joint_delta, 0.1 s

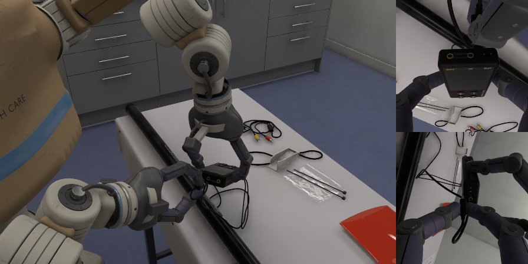R joints 40 9 -34 117 -66 -40 61, 404 65 181, 41 82 -40, 3 43 90, 0, tips 0 -8 145, 0 9 146. L joints 125 1 -118 85 -72 30 162, 430 129 172, 7 11 -99, -99 13 -6, 50, tips 0 41 145, 0 -26 145. Torso joints 469. Camera 564 -370 598, -28 79 -55, 95 32 -2

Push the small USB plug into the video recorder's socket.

R514493495509484491530499t500533477i500451455 L500500500500500501500486t500457485i500553467
